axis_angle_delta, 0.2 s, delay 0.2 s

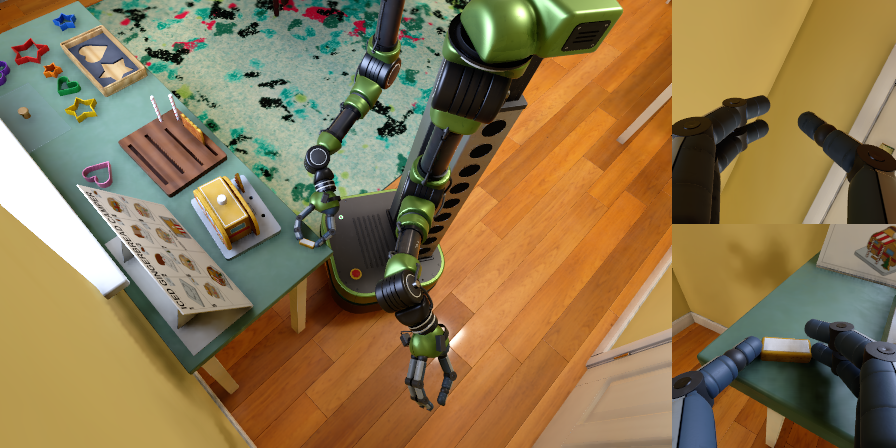R 363 194 779, 54 78 -31, 84 -51 18, 38, tips 0 -27 145, 12 26 146, -12 30 147. L 206 696 969, 14 92 -36, -93 0 -36, 24, tips 0 21 145, 12 -20 147, -12 -20 147. Base. Camera 493 748 1927, -17 -45 -88, -97 22 7

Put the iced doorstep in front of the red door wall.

right position: 0.0 0.0 0.4; rotation: -0.79 0.62 0.01 0.3; gripper: 2.2; thumb: 0.0 0.3 0.0; index: 0.0 -0.1 0.0; middle: 0.0 -0.6 -0.1
left position: 0.0 0.0 0.0; rotation: 0.98 0.22 0.01 0.1; gripper: 2.3; thumb: 0.0 0.0 0.0; index: 0.0 0.0 0.0; middle: 0.0 0.0 0.0
base: 0.0 0.0 0.0
